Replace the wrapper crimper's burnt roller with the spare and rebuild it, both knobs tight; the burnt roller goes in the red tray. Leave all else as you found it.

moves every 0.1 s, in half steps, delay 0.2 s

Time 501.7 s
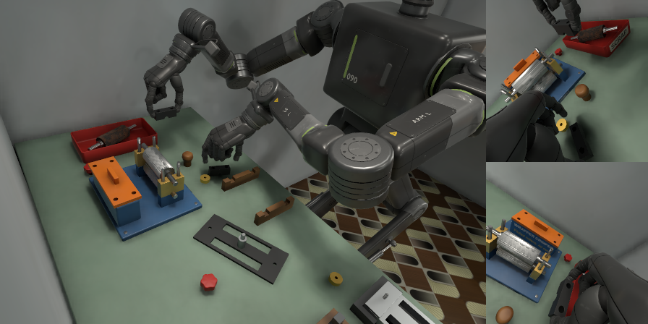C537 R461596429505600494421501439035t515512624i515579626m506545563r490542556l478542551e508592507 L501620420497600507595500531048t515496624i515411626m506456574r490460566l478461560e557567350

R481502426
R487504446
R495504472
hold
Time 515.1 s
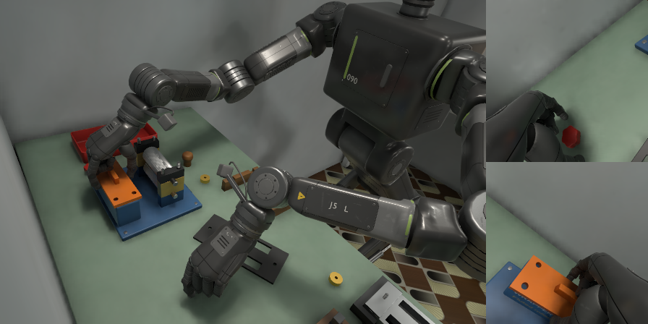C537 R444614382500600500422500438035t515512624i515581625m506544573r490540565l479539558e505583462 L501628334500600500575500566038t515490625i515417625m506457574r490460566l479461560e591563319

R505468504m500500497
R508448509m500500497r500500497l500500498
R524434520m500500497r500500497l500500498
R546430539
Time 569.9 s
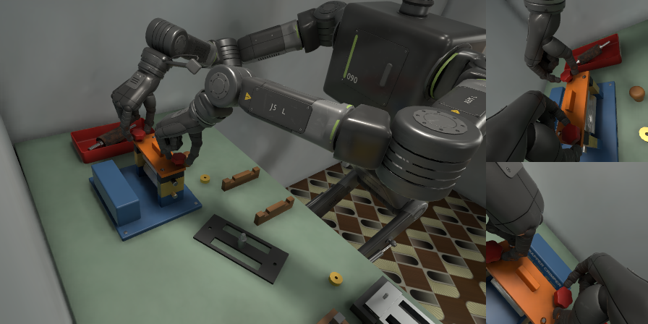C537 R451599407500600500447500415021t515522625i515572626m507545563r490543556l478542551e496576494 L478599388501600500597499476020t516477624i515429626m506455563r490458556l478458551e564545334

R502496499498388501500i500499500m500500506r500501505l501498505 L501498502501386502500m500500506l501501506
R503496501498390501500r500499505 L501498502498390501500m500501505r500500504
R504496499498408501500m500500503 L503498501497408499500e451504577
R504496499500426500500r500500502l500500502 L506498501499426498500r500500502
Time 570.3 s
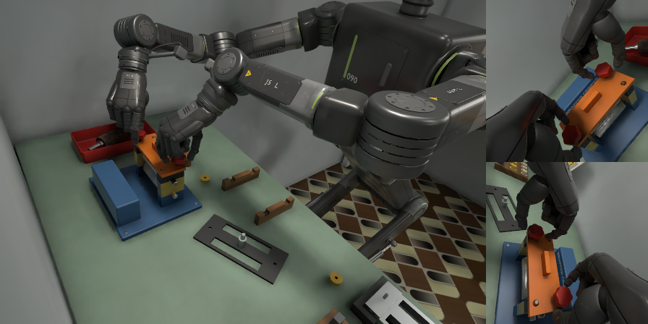C537 R451599407500600500515500401024t515520625i515574626m507544571r490541562l478539556e493570486 L478599388500600501589500546023t516479624i515426625m506456571r490460563l478460556e556543343

R502498499501438502500r500500501 L504498499500438500500
R503496498501450502500 L504498502500450500500
L503498501499472498500
R504496502500492500500
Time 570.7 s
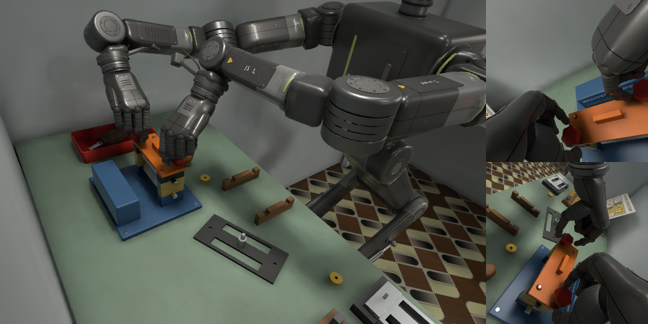C537 R451599407500600499566499425023t515520625i515573626m507544574r490540565l478539560e492558469 L478599388499600500550500587023t515479624i515426625m506457574r490460565l479461559e549545356

L503498501500500500500
hold
hold
R504498499
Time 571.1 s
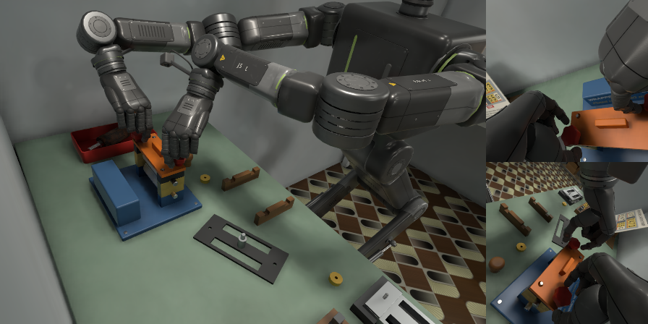C537 R451599407500600499575499434023t515520625i515573626m507544574r490540566l478539560e493554463 L478599388500600500539500592023t515479624i515426625m506457574r490460566l479461559e547546359

hold
R506500501
hold
R506498501
hold
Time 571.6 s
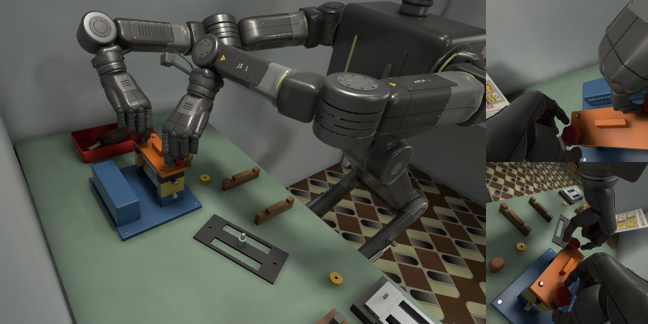C537 R451599407500600499575499434023t515520625i515573626m507544574r490540566l478539560e493554463 L478599388500600500539500592023t515479624i515426625m506457574r490460566l479461559e547546359

hold
R504496499501510502500t500504500i500497500 L504498499500510500500t499499500i500501500
R504498499501526502500t500510500i500491500 L503498498500526500500t499493500i500507500
R504498502500552500500t500514500i500487500 L502498499500552500500t500489500i501511500e522488454
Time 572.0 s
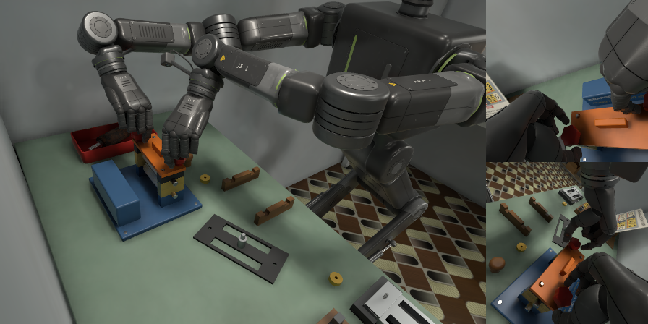C537 R451599407500600499574500433023t515520625i515573626m507544574r490540566l478539560e493554464 L478599389500600500540500592023t515479624i515426625m506457574r490460566l479461559e547546359

R504498502499574498500t500505499i500494499 L502496499500574500500t500489500i500511500
R503498501499590498500t502509497i501492497m500500499r500500499l501500499 L503496498500590500500t501500500i500506500
R502500499500602500500t504516494i503484494m500500497r500500497l501500497e510550592 L503498498502602499500t500493498i501507498m500500499r500500499l500500499e550496424
R503498501500610500500t504521493i503479493 L503500498502610499500t500485495i503514495m500500497r500500497l500500498
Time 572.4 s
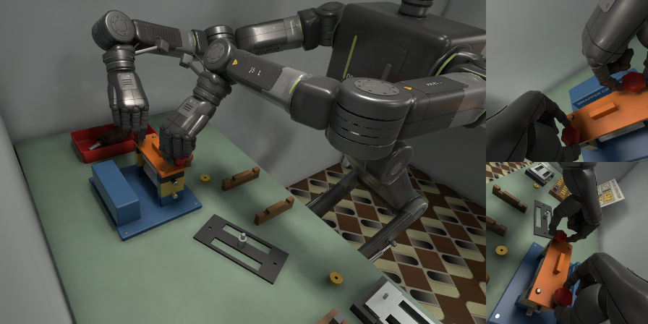C537 R451599407500600500542500409015t513526625i515568626m507544574r490540566l478539560e492564477 L478599389500600499573500569015t516474625i515432626m506457574r490460566l479461559e551544351

R504498499498612501500m500500497r500500497l501500497e520546554 L504498499500612500500t499478493i503519493l501500497
R504496499497606499500t504521494i503478493m500500497r500500497l501500497 L504498499501606502500m500500497r500500497e539494454
R504496499497596499500t504521494m500500497 L503498498503596501500t499479493i503521493m500500497r500500497l501499497
R502496499500584500500m500500497r500500497l500500498 L502496496503584501500t500479494m500500497
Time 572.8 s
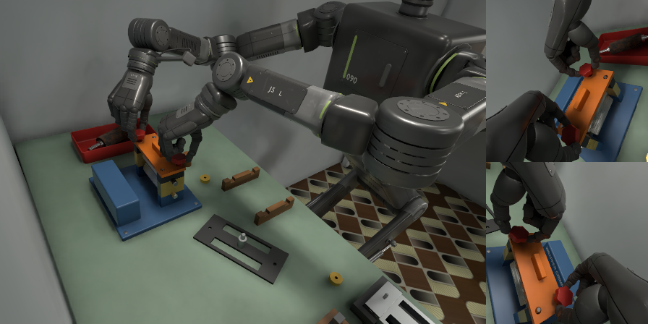C537 R451599407500600500468500405013t514527624i515567625m507544570r491540562l479539556e495574493 L478599389501600499600499500013t516473624i515433625m507457571r490460563l479461557e561544338

R503496498501580502500m500500497r499500497l500500498 L502496496503580501500m500500497r500500497l500500498
R503496498503580501500 L502498496501580502500t499479494m500500497r500499497l500500498
R503496498500580500500m500500497r500501498l500501498 L501498497501580502500
R503496498500562500500 L502496499503562501500m500500497r500499498l500499498
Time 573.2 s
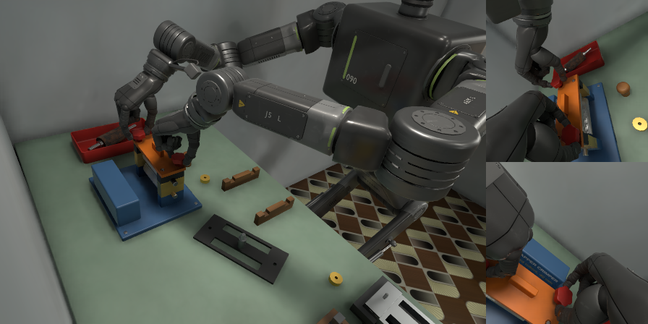C537 R451599407500600499420499439013t514528624i516568625m507544566r490540559l479539554e497579492 L478599389501600499583499444013t516473624i515433625m507457567r490460560l479461554e564545334

R503496498501534502500 L502496499503534501500
Rm500501498r499501499l500501499
Lm500499499r499499499l500499499
R502496499
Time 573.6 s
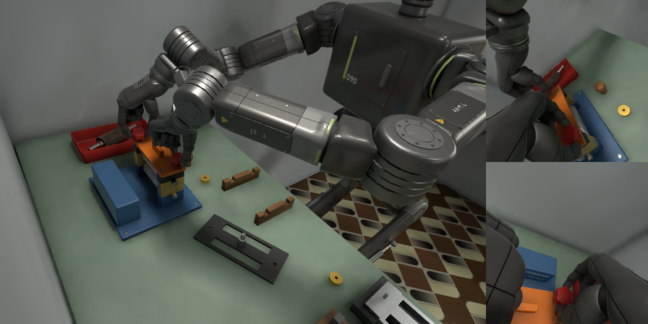C537 R451599407499600499404499471013t514528624i515568625m507544564r491541557l479540552e498580485 L478599389500600500558500419013t516473624i515433625m507457564r490459557l479460552e561551337

R502496499502498499500t504516496i502483495r500501499 L502498499500498500500t499484495i503516495r500499499
R502496499502490499500t501505499i500494499r501500500 L502498499500490500500t500495499i501506499r501500500
R502496499500480500500t500499500i500501500m500500501 L502496499500478500500t500501500i500499500m500501501r501501501l500501501
R503496501500460500500t500499500r500499501 L502498499500456500500t500501500i499499500r500501501
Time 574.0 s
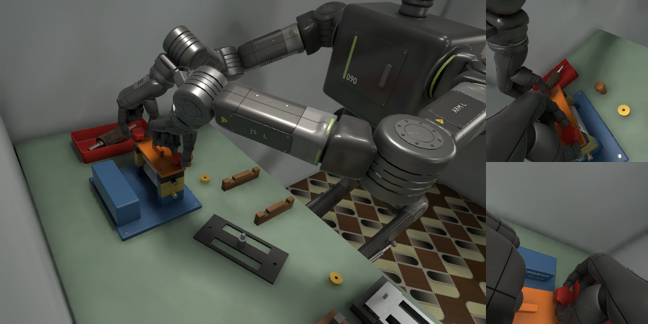C537 R451599407500600500405500470014t514527624i515568625m507545562r490542556l478541551e498580485 L478599389500600500559500419014t516473624i516433625m507456563r490458556l478459551e561551337

R503498501500440500500t500499500i501502500 L502498499500434500500t500501500i499498500
R503498501500430500500t500498500i501502500 L503498501500422500500t501502500i500498500e511478488
R501498502500428500500t499495500i500504500m500499501r500500501l500499501 L503496501500420500500t500504500i500496500
R501498502498428501500t500495500m500499505r500500504 L503498501500418500500t500504500
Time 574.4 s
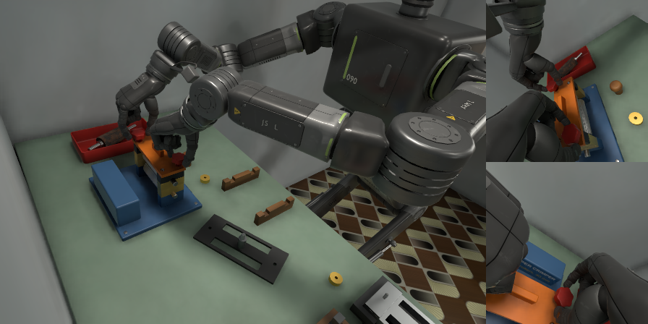C537 R452599407500600500419500441018t514525625i515570626m507545563r490541557l478541551e497579489 L478599388500600500583500444017t516475624i515430625m507457564r490459557l478460552e564547334

R501498502498422501500t501497500m500498507l500499505 L503498501500414500500i500499500m500500504r500500502l501500502
R501498502500414500500m500499507r499501505 L501498502498404501500m500500506l500500502
R500496500500406500500m499500506r500500505 L501496502498394501500t499501500m500500506r500501506l501501505
R502498499500400500500i500499500r500499504l500500502 L501498502498388501500i500499500m500500506r500501504l500501504e447498568
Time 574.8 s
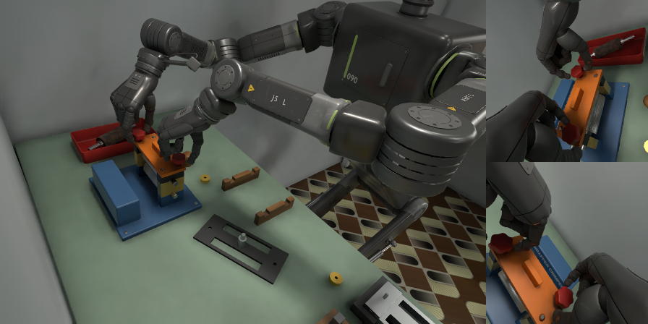C537 R452599407500600500460500408023t514520625i515574626m507543569r490541561l478540554e496576494 L478599388501600500600499500022t516479624i515427625m507457566r490459559l479460553e563544335

R502498499500398500500r500499503 L500498500500386500500t499500500i500499500l500501504
R504498499500396500500m500500501l500500502 L502496499500384500500r500500502l500500502e444504592
R504494499498412501500 L506498501500402500500l500500502
R504494499498450501500 L506498501497444499500r500500502
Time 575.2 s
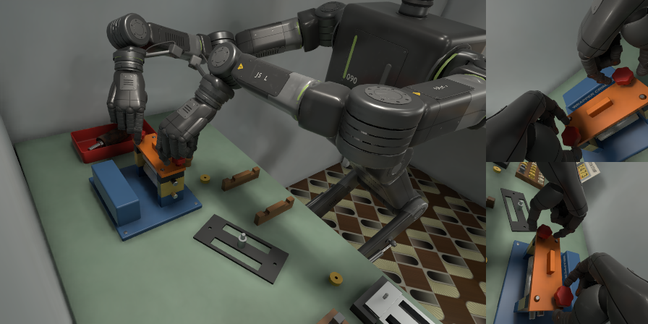C537 R451599407500600500529500404023t515520625i515573626m506543573r490540566l478540557e493570485 L477599388500600500571500570023t515480624i515427625m507457573r491460563l478461558e553544347

R504496499500482500500l501500501 L506498501499480498500m499499501
Lr499500501
R503498501
Lr500500501
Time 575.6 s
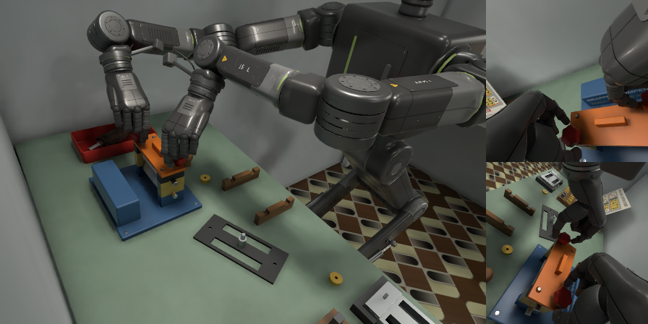C537 R452599407500600499558499418023t515520625i515573626m506543574r490540566l478540559e492562474 L478599388500600500542500591023t515480624i515426625m506457574r491460565l478461560e548545358

hold
hold
hold
R502498499
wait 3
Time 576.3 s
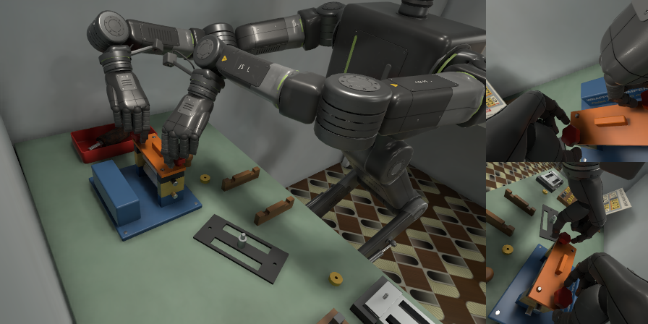C537 R451599407500600500557499418023t515520625i515573626m506543574r490540566l479540559e492562473 L478599388500600500543500591023t515480624i515426625m506456574r490460566l478461560e548545358

R503496501501512502500t500505500i499495500 L502498499500510500500t500495500i500505500
R503496501501528502500t500511500i500489500 L502498499500528500500t500490500i500510500
R503498501500556500500t500512500i500487500 L503498498500560500500t500488500i500512500
R503498501500580500500t500506500i500495500 L503498498500592500500t500496500i500508500e543488422
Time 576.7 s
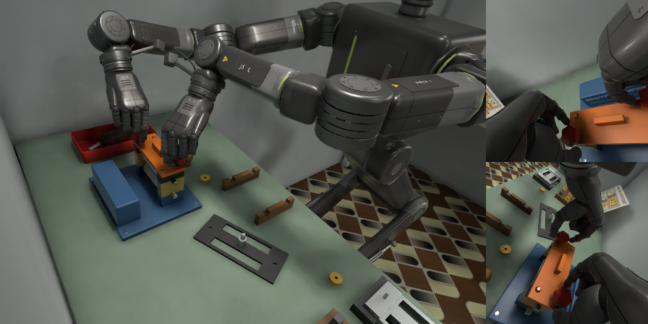C537 R451599407500600500553500415019t515523625i515571626m506543574r490540566l479540559e492563474 L478599389500600500547500588020t515477624i515428626m506456574r490460566l478461560e548545358

R503500501500596500500t502507498i502491497m500500499r500500499 L505498497500610500500t500493497i501508497m500500499r500499499l501500499
R503500501498598501500t503515495i503483494m500500497r500500497l500500497 L505500497500614500500t500485495i503515495m500500497r500500497l501500497
R502500499498594501500t504520493i504477492 L503500498502610499500t500479493i504520493e551502436
R503498501500590500500m500500497r500500497l501500497 L503498498502604499500t499480494m500500497r500500497l501500497e542490452
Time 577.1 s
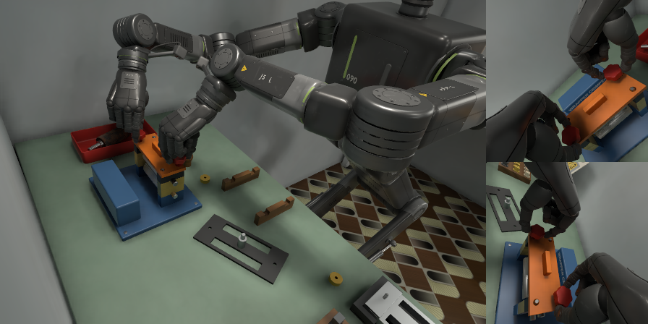C537 R451599407500600500499500400014t514526625i516568626m506543573r490540566l479540559e494571487 L478599389500600499590500543015t517474625i515433626m506456574r490460566l479461559e555544345

R504498499499582498500t503522493i502477492m500500497r500500497l501501498 L503498498501594502500t499478494i503521493m500500497r500500497l501500497
R504498499497574499500t504522493m500500497l501501498 L503496498501586502500m500500497r500500497
R503498498500570500500m500500497r500500497l500500498 L503498498503580501500m500500497r500500497l500500498
R502498499500570500500m500500497r500500497l500500498 L501498497502580499500m500500497r500500497l500500498
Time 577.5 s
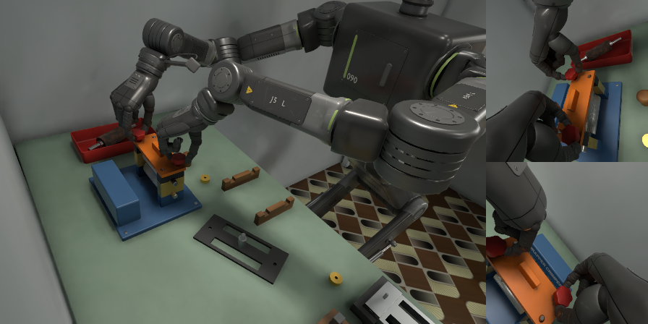C537 R451599407500600499442500419013t514527624i515567626m506543569r490540562l479540555e496576494 L478599389500600499596499474013t516473624i517433626m506456570r491460562l479461555e563543335

R502498499500572500500 L501498497502582499500
R502498499500566500500m500500497r500501497l500501498 L502498499503576501500t500479493m500500497r499499498l500499498
R502496499502544499500 L502498499503550501500
L502498499501522502500m500500497
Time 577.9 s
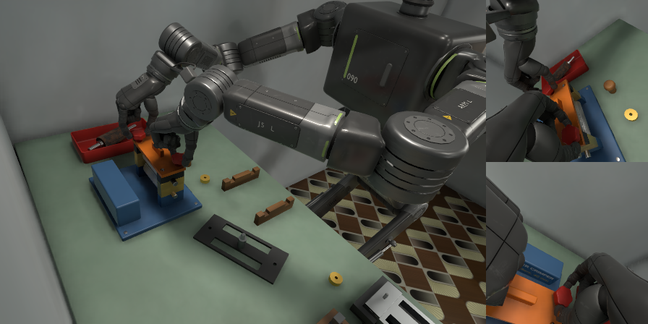C537 R451599407500600499410499456013t515527624i515567625m506543566r490540559l479540553e497578490 L478599389500600499567499426013t516473624i517433626m506456566r491460558l479461553e563548335

Rm500501498r500501499l500501499 L502496499500506500500m500499498r500499499l500499499
hold
hold
R502498499500490500500t502512497i502488497 L502498499500490500500t500489497i501511497
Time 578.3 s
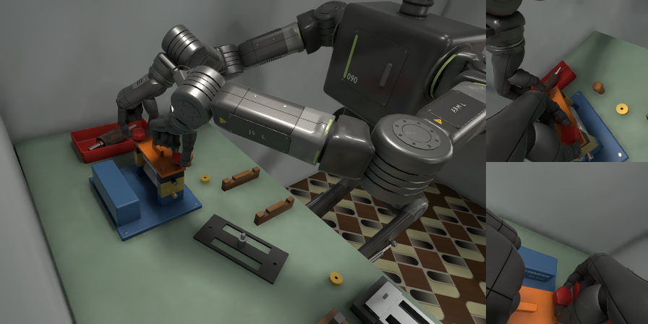C537 R451599407500600500405500468014t514527624i515567625m506544563r490541557l478542551e497579486 L478599388500600500555500416014t516473624i517433626m506455563r490459557l479459552e561551338

R502498499500478500500t500501500i500500501m500499501 L502498499500478500500t500499500i500500501m500501500l500501500
R502498499500456500500t500499500i500501500r500499500 L502498499500454500500t500501500i500499500
R502498499500436500500t499499500i500502500 L502498499500434500500t500501500i500499500
R503498501498426501500t499498499 L503498501500422500500t500502500i500499499
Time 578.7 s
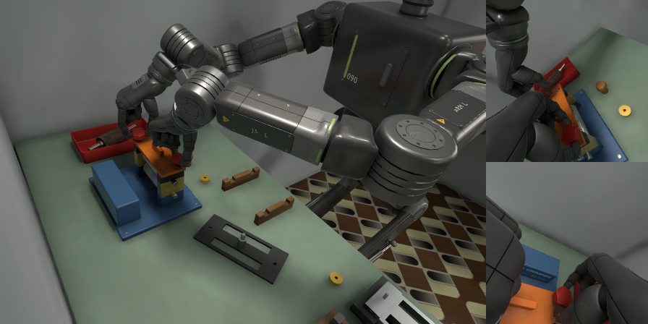C537 R451599407500600500409500458016t515525625i514568626m506544563r490541557l478542551e497578487 L478599388500600500564500423016t516474625i517431626m506456563r490459557l478459551e562551337

R502498503498422501500t499498500i500503500 L503498501500418500500t501503500i500498500e504478492
R501498502500422500500t500496500i500504500m500500504r500499502l500498503 L503498501500416500500t500505500i499496500m500500504r500500503l501500502
R500496500500418500500m500500506r500501505l500499503 L503498501500412500500i499496500m500500506r500501504l501501505
R502496499498408501500t501498500m500501507r500500505l500499503 L501496502499404503500t499502500i499498500m500500506
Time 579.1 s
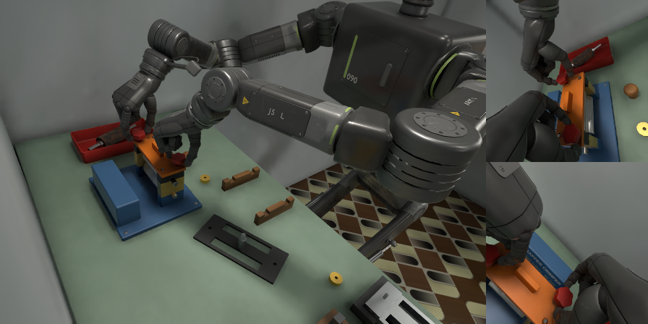C537 R451599407500600500442500419019t514523624i515570626m506543564r490540557l478542551e497577493 L478599388501600500594499467019t516477625i517429626m506456563r490459557l478460551e564545334

R503496501498400501500m500500506r500500503l501498504 L501496502499394503500m500500506r500501505
R503498501500394500500m500500505r500500502 L501498502500388500500m500500505r500500504l500500502e447498568
R503496501500394500500m500500502r500500502l501499503 L501498502500388500500m500500504r500500504l500500502
R503496498498406501500m500500502 L502498499497402499500
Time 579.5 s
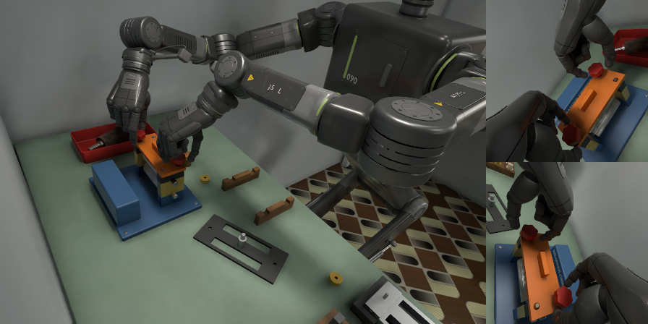C537 R451599407500600500503500400023t515520624i515573626m506543572r490540562l478539556e494572490 L478599388500600500594500534023t515480625i516426626m506456571r490460562l479461556e559544339

R502496499498422501500r500500502l500500502 L504498499499418498500r500500502l500500502
R503498501501432502500r500500502 L506498501499430498500e470504562
R504496499501452502500 L506498501500450500500
R504496499501478502500r500500502l500500501 L504498499499476498500
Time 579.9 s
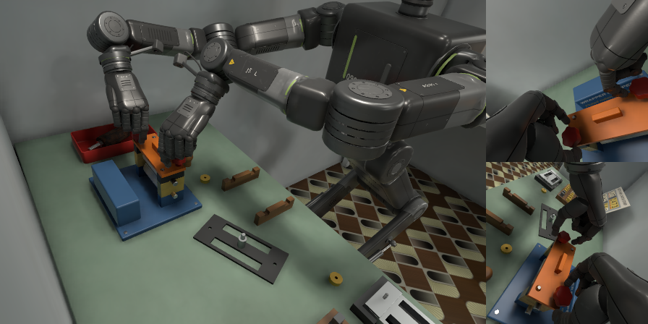C537 R451599407500600499561499421023t515520624i515573626m506543574r491540564l479539558e492562474 L478599388500600500554500584023t515480625i516426626m506456574r490460566l478461559e550546353

hold
L504498502500500500500
L503498501
hold
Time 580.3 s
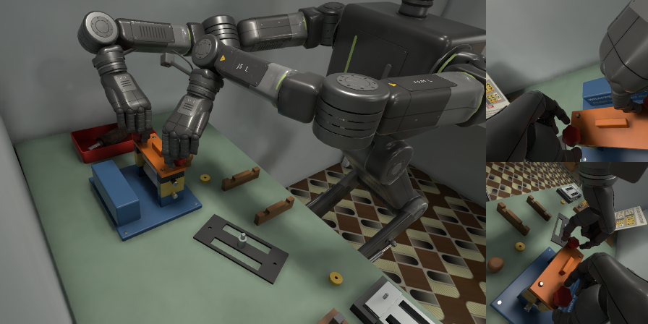C537 R451599407500600499573500432023t515520624i515573626m506543574r491540566l479539560e493555465 L478599388500600500539500592023t515480625i516426626m506456574r490460566l478461559e547546359

hold
hold
R506498501
hold
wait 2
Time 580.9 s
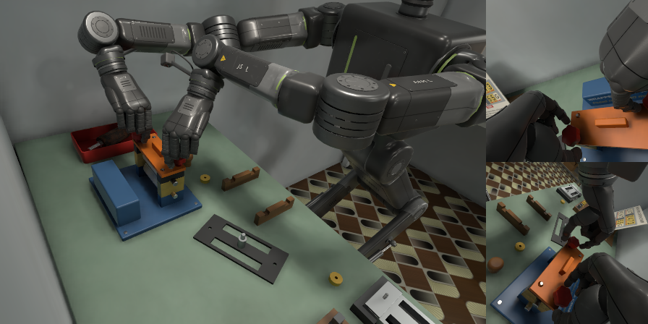C537 R451599407499600500573500432023t515520624i515573626m506543574r491540566l479539560e493556465 L478599388500600500539500592023t515480625i516426626m506456574r490460566l478461559e547546359

R504496499500510500500t500504500i500494500 L502498499500512500500t500496500i499506500
R504496499500526500500t500510500i501488500 L502498499500526500500t500490500i500512500
R504498502500552500500t500512500i501486500 L502498499500552500500t500488500i500514500
R503498501500576500500t500508500i500497499 L504496499500576500500t500497500i501508499e533490436
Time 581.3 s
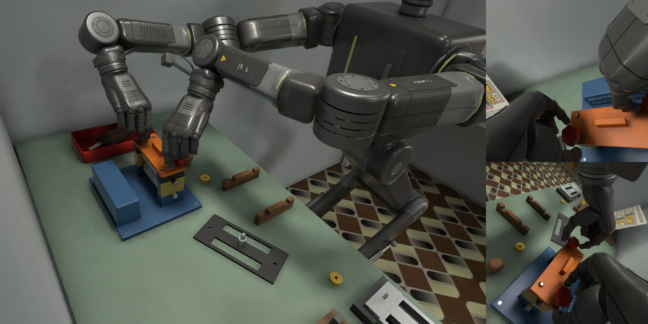C537 R451599407500600500571500430022t515521624i515572626m506543574r491540566l479539560e493556466 L478599388500600500542500591022t515479625i515427626m506456574r490460566l478461559e547546359

R503500501500592500500t501507498i501490497m500500499r500500499l500500499 L503498498500594500500t500493498i501510497r500500499
R503500501500604500500t503514495i503481493m500500497r500500497l501500497 L503500498502606499500t500484495i503518493m500500497r500500497l501499498
R503500501497610499500t504520493i504475491 L504500499502610499500t501477492i504524491e552498428
R503498501497610499500m500500497r500500497l501501497 L504498499502610499500t500477493i504523492m500500497r500500497l501499497
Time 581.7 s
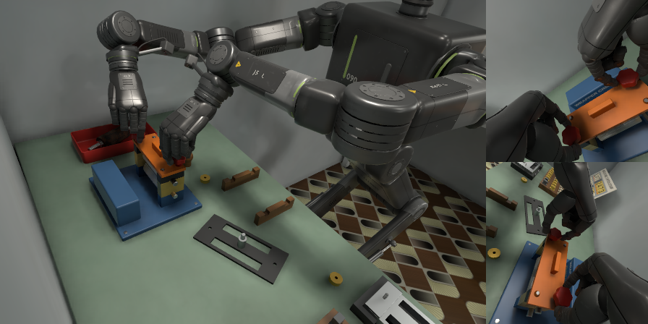C537 R451599407499600501531501405014t514526625i515568626m506543574r491540566l479539560e493568482 L478599388500600499579500561016t516476625i515434627m506456574r490460566l478461559e553544347

R503498501500602500500m500500497r500500497l501500497 L504498499501604502500m500500497r500500497e537492458
R504498499500592500500i503477492m500500497 L504496499503594501500m500500497r500500497l500500498
R504498499500582500500m500500497r499500497l500500498 L503496498503582501500m500500497r500500497l500500498
R504498499500580500500 L503498498503580501500
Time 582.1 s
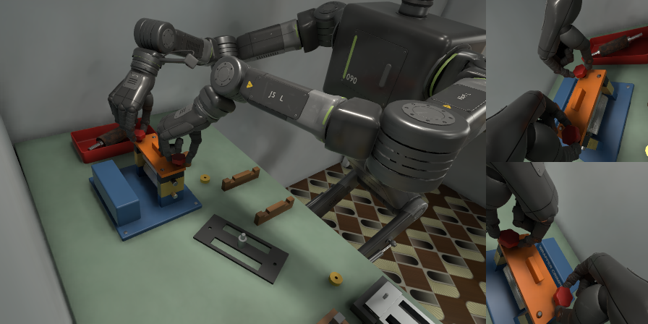C537 R451599407500600500457500410013t514526624i516566626m507543570r491540562l479539556e496575494 L478599388501600499599499489014t516474624i516434626m506456570r490460562l479460556e562543335

R503498501500580500500m500500497r500500497l500501498 L503498498501580502500t500479493m500500497r500500497l500499498
R504498499500580500500e500504454 L503496498500582500500
R504496499503560501500m500500497r500501498l500501498 L503496498502560499500
R504496499503530501500 L502496499503530501500m500500497r500499498l500499498
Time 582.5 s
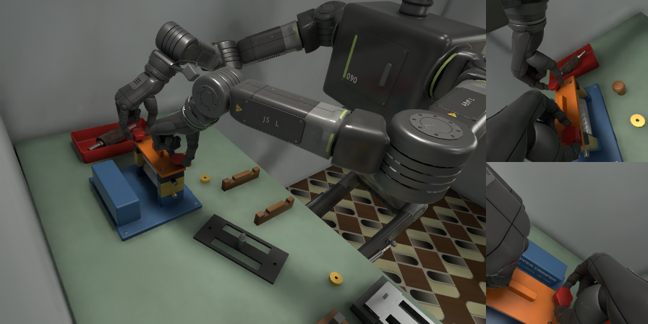C537 R451599407500600499415499447013t514527624i515566626m507543567r490540559l479540554e497578491 L478599389500600499578500437014t516474624i516434626m506456567r490460559l479460554e564547334

hold
Rt504520494m500501498r500501499l500501499
Lm500499499r499498499
R504496499502496499500t502513497i502485496m500501499 L503496498499498498500t500486496i502516495r500499500
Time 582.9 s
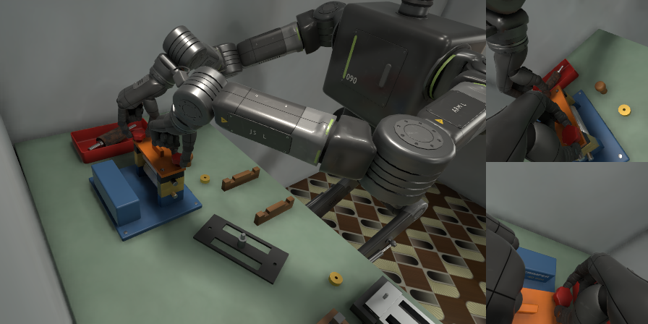C537 R451599407500600499404499471013t514527624i515567626m507543564r490541558l479541552e497578487 L478599389499600500558501418014t516474624i516434626m506456563r490459557l478458552e561551337

R504496499502488499500t500503499i500496499m500499501l500499500 L503496498499490498500t500497499i500504499m500500501r500500501
R504498499502474499500t500499500i500501500r500499501l500499501 L503496498499474498500t500501500i500499500m500501501r500501500
R503498498501450502500t499498500i500501500 L503496498500448500500t500501500i500499500r500501500
R502498499501428502500t499498500i500501500 L503498498500430500500t500502500i500499500
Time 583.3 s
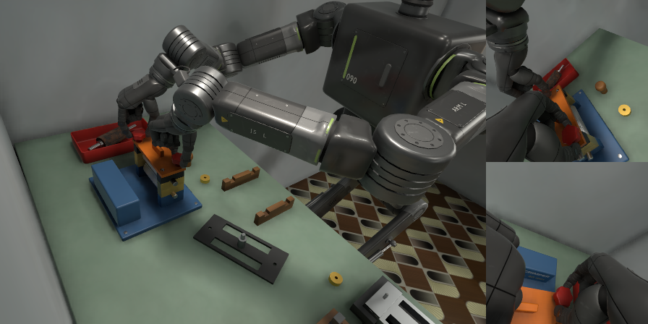C537 R451599407500600499405500468014t515526624i515568626m507544563r490541557l478541551e497578487 L478599389500600500560500420015t516474624i516433626m506455563r490458557l478458551e562550337

R501498502500418500500t499497500i500501500 L503498501500420500500t500503500i500499500e511488488
R501498502500416500500t500495500i501505499m500500503r500500502l501500502 L503498501500418500500t500506500i500494499m500500502r500500502l500501501
R500496500500414500500t501497500m500500506r500500504l501498503 L501498502501416502500t500503500m500500506r500499504l500500503e491502508
R500496500500410500500i501503499m500500506l501499505 L501498502501412502500i499496499r500500505l500501504
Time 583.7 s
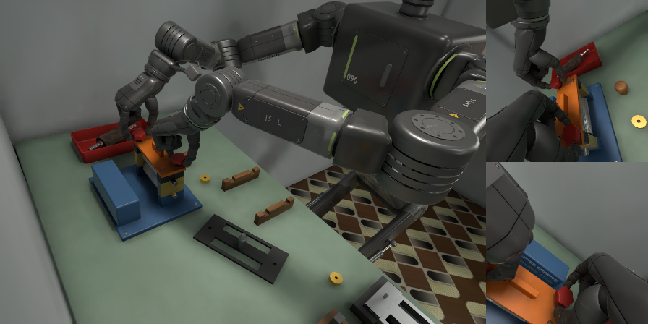C537 R452599407500600500428500431018t514524624i514570626m507543564r490540558l478540552e496576494 L478599388500600499588499453018t516476624i516430626m506456564r490459557l478458551e564546334

R500496500499408498500i500500501m499500506 L501498502500410500500i499500500m500500506
R502496499497410499500i500499500m499500505r500500502l500500503 L501498502500412500500i499502500m500500505l501503504
R502496499498436501500r500500502 L503496501498438501500t499500500i500502500m500500504r500500502l501502503
R504496499498472501500m500501502l500500502 L503498501498472501500l501501503
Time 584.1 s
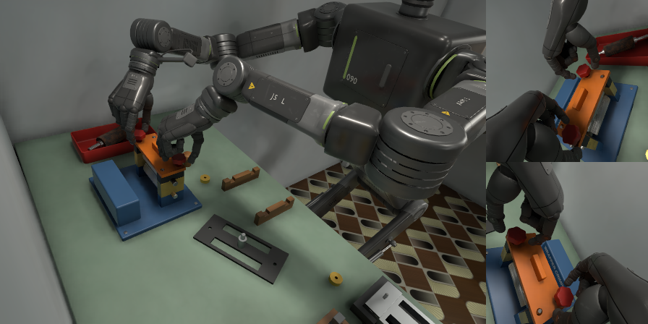C537 R452599407500600501482501402023t515521624i515574625m507543571r490540562l479539557e494572493 L478599388500600500599500511024t516480624i515425625m506456570r491459561l478459555e561547337

Rr500500502 Lr499500502l500500502
Lm500500501r499500502
Rr500500502l500500501 Lr500500502l500500501
hold
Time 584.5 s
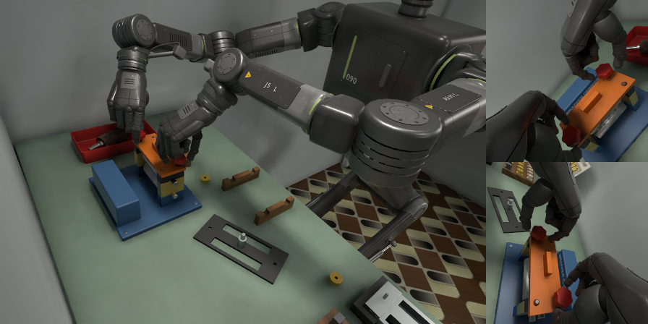C537 R452599407500600499510499401023t515521624i515573625m506543574r491540564l479539559e493570489 L478599388499600500592501538023t515480624i515427625m506456573r490459564l479461559e558547341

hold
R500500500
hold
hold
hold
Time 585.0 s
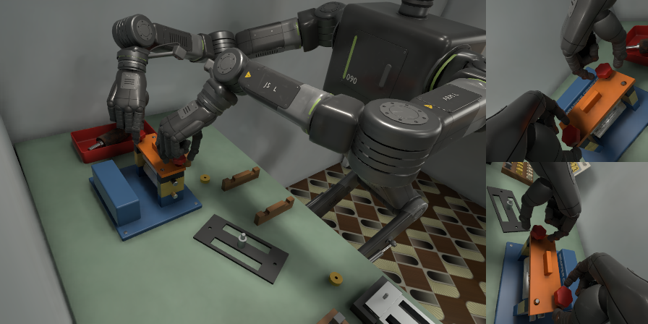C537 R451599407500600499510499401023t515521624i515573625m506544574r491540566l479539560e493570489 L478599388500600499592501538023t515480624i515427625m506457574r490459565l479461560e557547341

Rt500504500i500497500 Lt500496500i500504500
Rt500509500i500491500 Lt500491500i500510500
Rt500511500i500489500 Lt500489500i500512500
Rt500510500i500489500 Lt500492500i500511500
Rt501511497i502488497m500500499r500500499l500500499 Lt501488497i502513496m500500499l500500499
Rt503528488i505472488m500500497r500500497l501500497 Lt503471489i505529487m500500497r500500497l500500498
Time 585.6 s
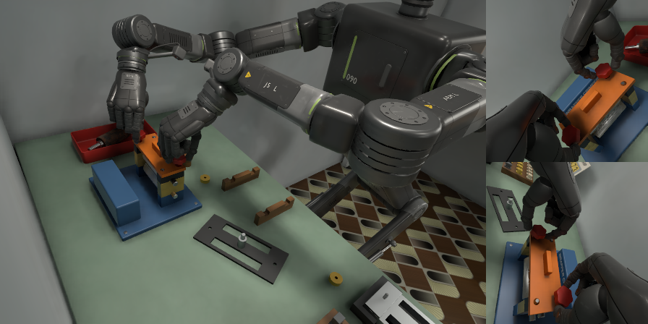C537 R451599407500600499510499401015t515526625i515569626m506544574r491540566l479539560e493570489 L478599389500600499592501538015t515475625i515432626m506457574r490459565l479461560e557547342

Rt505543478i508459477 Lt506456477i509542475l501500497
Rt506543478i507459477m500500497r500500497 Lm500500497
R503496501500512500500t506545477i506459477m500500497r499500497l501500497 L502498503500512500500t511456477i499540476m500500497r500500497l501499497
R501498502501542502500m500500497 L505498497500542500500m500500497e519494475
